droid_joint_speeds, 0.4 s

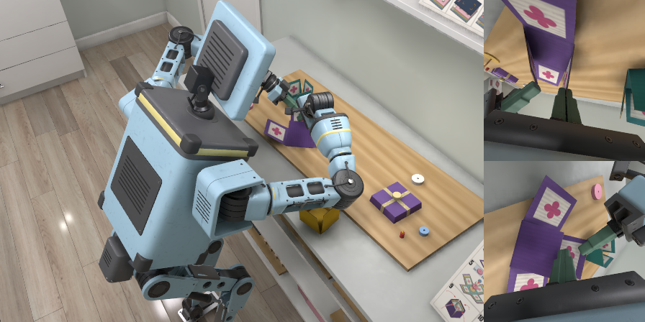R joints 106 21 -65 97 -97 70 -100, 536 50 111, 11 64 -76, 12 75 65, 0. L joints 139 49 -111 115 84 -32 30, 562 109 106, 42 -59 -69, 69 70 -18, 1. Torso joints 321. Base. Camera -309 -1058 1267, 33 63 -70, 84 -54 -8

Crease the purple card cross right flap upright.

[-0.07, 0.23, 0.03, 0.33, 0.00, 0.01, 0.11, 1.00, 0.00, 0.00, 0.00, 0.00, 0.01, 0.00, -0.01, 1.00, 0.000, 0.000, 0.000, 0.000]
